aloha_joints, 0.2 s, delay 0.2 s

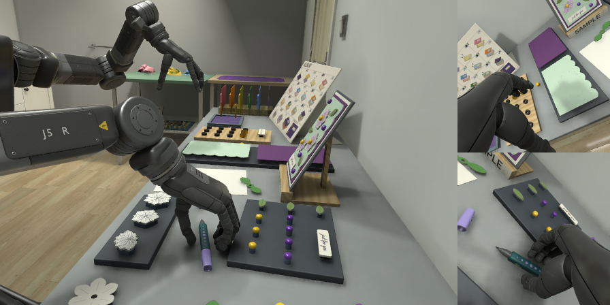R joints 94 42 -90 96 59 -59 51, 604 -151 15, -1 4 -100, 98 20 0, 28, tips 15 25 124, 21 68 126, 4 68 125, -12 69 122, -27 71 109. L joints 70 69 -27 119 73 -97 37, 461 347 189, 0 0 -100, -100 0 0, 96, tips 15 12 123, 21 -106 124, 4 -106 125, -13 -107 122, -28 -104 102. Torso joints 181. Base. Camera 664 -625 325, -5 95 -32, 100 6 3
[1.230, 1.210, -0.478, 2.075, 1.267, -1.700, 0.643, 1.00, 0.015, 0.012, 0.123, 0.021, -0.106, 0.124, 0.004, -0.106, 0.125, -0.013, -0.107, 0.122, -0.028, -0.104, 0.102, 1.643, 0.737, -1.574, 1.680, 1.031, -1.033, 0.895, 0.29, 0.015, 0.025, 0.124, 0.021, 0.068, 0.126, 0.004, 0.068, 0.125, -0.012, 0.069, 0.122, -0.027, 0.071, 0.109, 0.181, 0.000, 0.000, 0.000]

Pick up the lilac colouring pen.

[1.231, 1.212, -0.476, 2.076, 1.269, -1.700, 0.643, 1.00, 0.015, 0.012, 0.123, 0.021, -0.106, 0.124, 0.004, -0.106, 0.125, -0.013, -0.107, 0.122, -0.028, -0.104, 0.102, 1.641, 0.739, -1.575, 1.686, 1.026, -1.035, 0.900, 0.18, 0.015, 0.031, 0.124, 0.021, 0.062, 0.126, 0.004, 0.064, 0.125, -0.012, 0.063, 0.122, -0.027, 0.066, 0.109, 0.181, 0.000, 0.000, 0.000]
